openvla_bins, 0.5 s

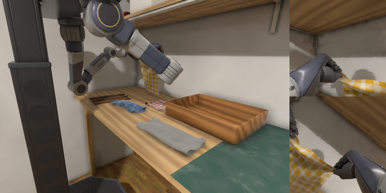R 80 -245 993, 41 65 64, 54 -74 40, 0, tips 14 39 125, 21 49 125, 4 48 125, -13 47 122, -28 49 109. L -41 -291 1155, 76 46 46, -15 81 -56, 0, tips 16 -38 126, 20 -51 126, 3 -47 126, -13 -47 122, -28 -49 109. Base. Camera 1070, 1 -96 -27

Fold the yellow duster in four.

139 127 135 131 127 127 0 128 128 128 128 128 128 128 128 128 128 128 128 128 128 128 138 127 136 91 116 77 0 128 128 128 128 128 128 128 128 128 128 128 128 128 128 128 128 128 128
